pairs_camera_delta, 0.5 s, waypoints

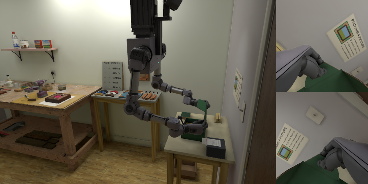R 448 200 1304, 70 -30 65, 71 20 -67, 0, tips 15 39 124, 21 52 126, 5 53 125, -11 40 60, -27 38 55. L 554 113 1548, 1 27 -96, -100 4 0, 0, tips 15 -38 124, 21 -52 125, 5 -52 125, -11 -40 60, -27 -38 55. Base. Camera 811, -4 -95 -32

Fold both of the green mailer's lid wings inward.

R: position x=-10 y=-2 z=+8 rotation rx=+0.2 ry=+10.1 rz=+3.5 thumb thumb_x=+1 thumb_y=+11 thumb_z=-4 index index_x=-1 index_y=-8 index_z=-3 middle middle_x=+0 middle_y=-6 middle_z=-3 ring ring_x=+0 ring_y=+2 ring_z=-4 little little_x=+0 little_y=+1 little_z=-4 | L: position x=-11 y=+0 z=+1 rotation rx=-0.3 ry=-9.1 rz=-3.1 grip=+1 thumb thumb_x=+2 thumb_y=-12 thumb_z=-4 index index_x=-1 index_y=+8 index_z=-3 middle middle_x=+0 middle_y=+6 middle_z=-3 ring ring_x=+0 ring_y=-1 ring_z=-3 little little_x=+0 little_y=-1 little_z=-3 | base forward=+0 left=+0 turn_left=+0.0
